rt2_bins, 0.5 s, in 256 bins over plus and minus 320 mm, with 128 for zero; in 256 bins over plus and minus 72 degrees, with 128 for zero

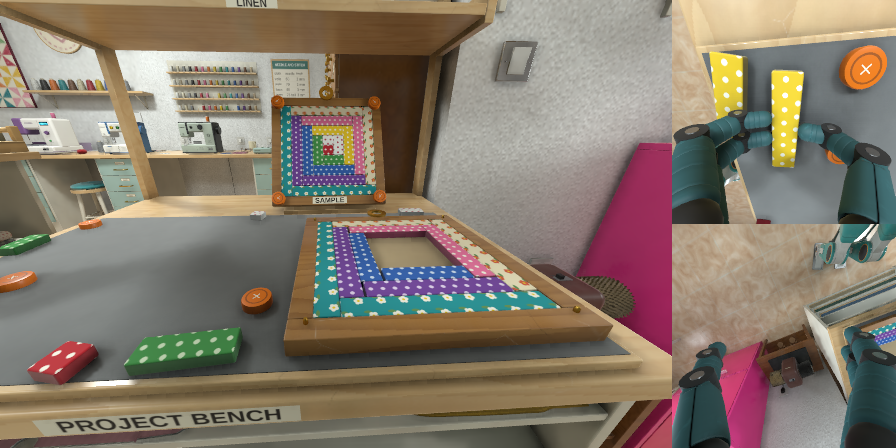R 294 -419 334, 0 0 -100, 0 100 0, 126, tips 0 -75 146, 12 74 147, -12 74 147. L 217 512 20, -4 -2 -100, 97 23 -4, 25, tips 0 22 129, 12 -20 131, -12 -19 131. Base. Head 18 22. Camera 188 28 195, 88 28 -37, 30 -95 0

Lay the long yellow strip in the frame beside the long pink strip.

0 128 128 128 128 128 128 0 128 128 128 128 128 128 128 128 128 128 128 130 128 128 128 218 128 127 128 128 129 128 128 129 128 128 128 128 128 128
